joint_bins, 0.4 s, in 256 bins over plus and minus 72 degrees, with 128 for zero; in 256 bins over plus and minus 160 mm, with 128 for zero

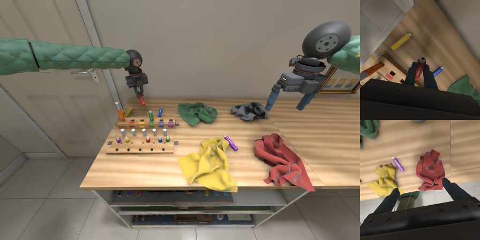R joints 103 79 -83 130 -75 103 -127, 536 -400 260, 0 0 -100, 0 -100 0, 110. L joints 110 39 -114 94 96 -76 -97, 866 219 140, 12 7 -99, 52 -86 1, 19. Torso joints 563. Base. Camera 147 -5 532, 77 -2 -64, -3 -100 0

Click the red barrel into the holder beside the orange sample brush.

128 128 128 128 128 128 128 255 136 138 124 153 100 133 134 0 128 128 128 128
